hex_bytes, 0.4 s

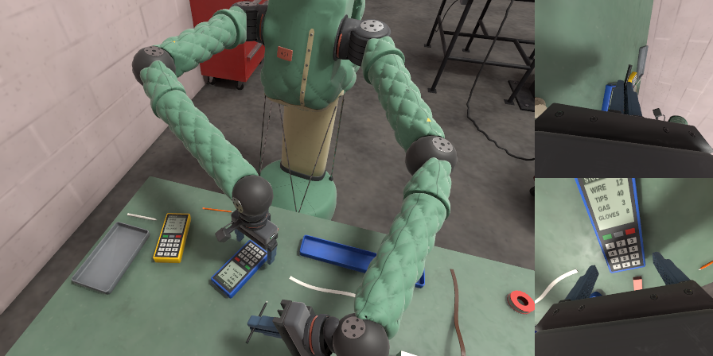R -30 716 437, 0 100 0, -77 0 64, 96. L -21 646 221, -83 47 30, -38 -87 32, 3. Camera 761, 0 72 69, 100 0 0

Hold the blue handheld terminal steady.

80780080380080080320E8028048028007FD801FEC
